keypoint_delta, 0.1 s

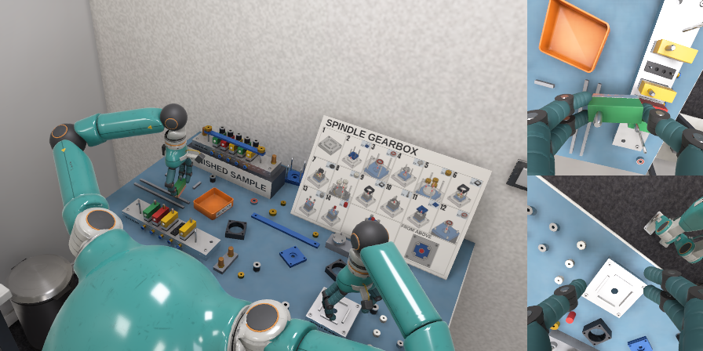R 253 880 640, 0 100 0, -99 0 -15, 64, tips 0 -41 145, 12 40 147, -12 40 146. L -195 885 1062, 1 100 1, -30 1 -95, 51, tips 0 34 146, 12 -34 147, -12 -33 146. Base. Camera 1014, 4 62 79, 100 -7 0

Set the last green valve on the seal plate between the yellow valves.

R500500500504501501495501500t500500500 L504497457497500514501502481t500489498i500509499m500509498 B500500500
